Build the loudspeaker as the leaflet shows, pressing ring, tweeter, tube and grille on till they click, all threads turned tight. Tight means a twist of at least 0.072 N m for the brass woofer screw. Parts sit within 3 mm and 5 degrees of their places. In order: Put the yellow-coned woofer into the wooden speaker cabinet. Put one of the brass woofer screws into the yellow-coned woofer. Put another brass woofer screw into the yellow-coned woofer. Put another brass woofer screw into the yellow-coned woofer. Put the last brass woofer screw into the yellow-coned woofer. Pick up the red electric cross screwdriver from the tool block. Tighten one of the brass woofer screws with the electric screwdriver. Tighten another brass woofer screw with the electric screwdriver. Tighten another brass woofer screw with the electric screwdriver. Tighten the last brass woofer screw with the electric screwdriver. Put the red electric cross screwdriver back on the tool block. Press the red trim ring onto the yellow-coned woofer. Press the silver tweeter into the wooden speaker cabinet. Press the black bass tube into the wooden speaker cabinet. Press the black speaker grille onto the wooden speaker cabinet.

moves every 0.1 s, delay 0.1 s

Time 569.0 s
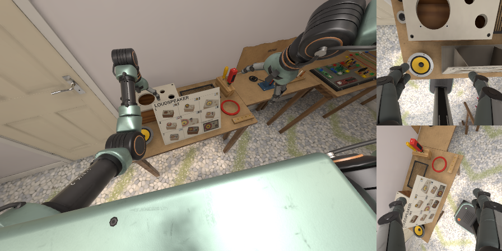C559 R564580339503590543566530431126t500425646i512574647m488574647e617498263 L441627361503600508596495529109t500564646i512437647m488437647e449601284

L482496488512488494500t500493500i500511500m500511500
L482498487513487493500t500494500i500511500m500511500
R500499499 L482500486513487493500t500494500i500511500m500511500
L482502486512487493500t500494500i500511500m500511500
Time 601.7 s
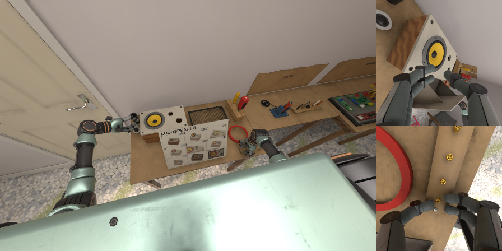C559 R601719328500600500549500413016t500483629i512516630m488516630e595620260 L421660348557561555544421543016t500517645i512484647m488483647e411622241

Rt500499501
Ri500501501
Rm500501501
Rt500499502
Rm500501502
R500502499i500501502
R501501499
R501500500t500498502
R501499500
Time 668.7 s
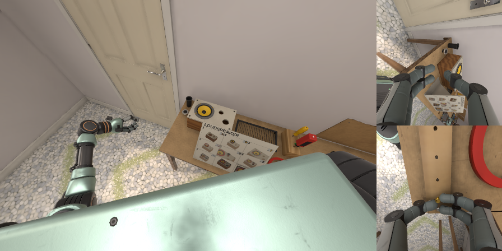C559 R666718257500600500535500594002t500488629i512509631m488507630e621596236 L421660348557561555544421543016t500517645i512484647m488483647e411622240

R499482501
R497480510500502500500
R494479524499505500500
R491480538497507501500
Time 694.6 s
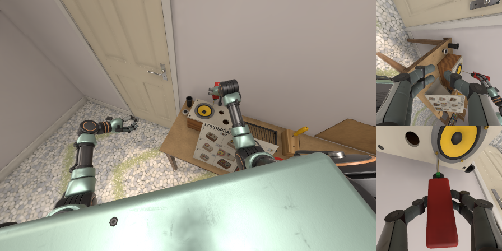C559 R546644396501575567400499503035t500475644i512527646m488527646e562623283 L421660348557561555544421543016t500517645i512484647m488483647e411622241

hold
R502511498
hold
Rt500535484m500468487
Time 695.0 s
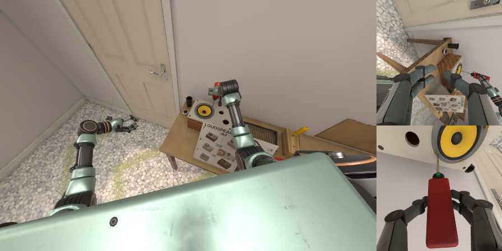C559 R546644396501575567400499503035t500475644i512527646m488527646e562623283 L421660348557561555544421543016t500517645i512484647m488483647e411622241

hold
hold
hold
R502509498
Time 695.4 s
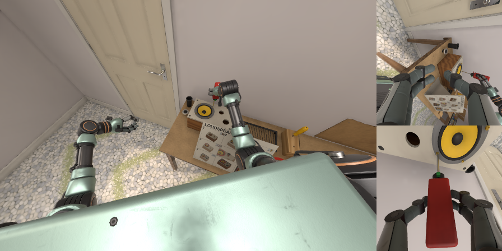C559 R545645396501575566400498503035t500474645i512527646m488527646e562623282 L421660348557561555544421543016t500517645i512484647m488483647e411622240

hold
hold
hold
hold
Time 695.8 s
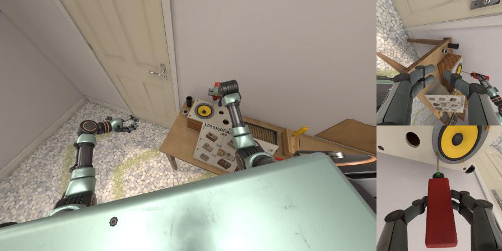C559 R545645396500575566400499502035t500474645i512526646m488526646e562623282 L421660348557561555544421543016t500517645i512484647m488483647e411622240

hold
hold
hold
Rt500537483i500471489m500470488
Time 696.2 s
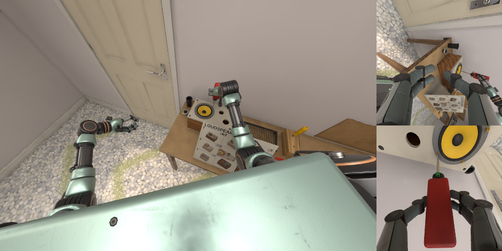C559 R545645396500575566400499501035t500473645i512525645m488526645e562623283 L421660348557561555544421543016t500517645i512484647m488483647e411622241

hold
R502507499
R502504499
R501502499
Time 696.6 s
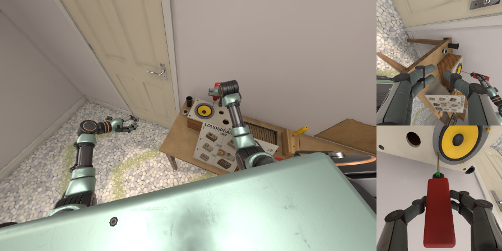C559 R545645396500575566400499501035t500473645i512525645m488526645e562623282 L421660348557561555544421543016t500517645i512484647m488483647e411622241

R501500499
R501499499
R501498498499500501500
R502498498500498501500
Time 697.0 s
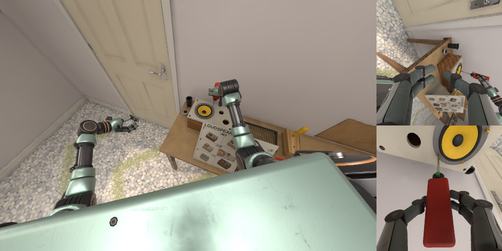C559 R545645395500576565400499501035t500473645i512525645m488526645e562622282 L421660348557561555544421543016t500517645i512484647m488483647e411622240

R502498499500497501500
R501497499500497500500
hold
hold
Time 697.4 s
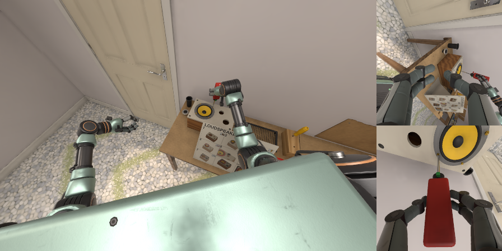C559 R546645395497576565400499497035t500473645i512525646m488526645e564622282 L421660348557561555544421543016t500517645i512484647m488483647e411622239

hold
hold
hold
R500497498
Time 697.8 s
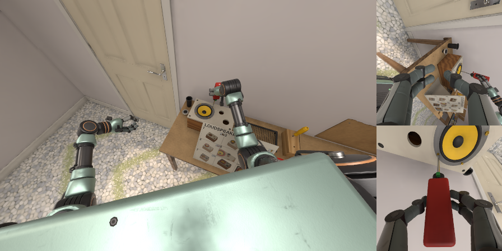C559 R546645395497576565400499497035t500473645i512525646m488526645e564622282 L421660348557561555544421543016t500517645i512484647m488483647e411622239

hold
hold
R500492498t500537482m500471489
R500486498
R500479498
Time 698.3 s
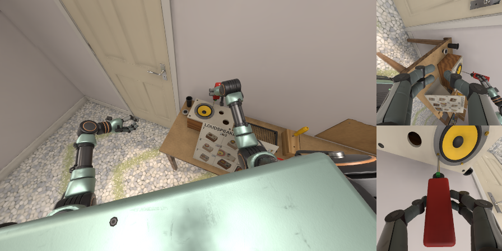C559 R545643395497576565400499497035t500473645i512525646m488526646e564622282 L421660347557561554544421543016t500517645i512484647m488483647e411622239

R498479497500499501500
R487479493500493500500
R473483487499485500500
R460488481499476499500
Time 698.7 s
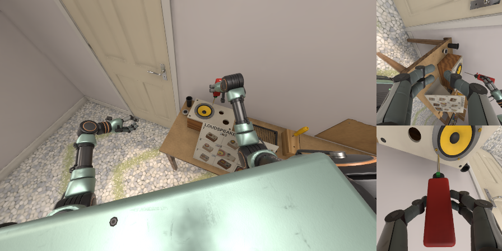C559 R542635393493576564400499490035t500473645i512525646m488526646e562622284 L421660348557561554544421543016t500517645i512484647m488483647e411622239

R453495477500469498500
R452500477500468498500
R456503480501472500500
R469508487501480501500
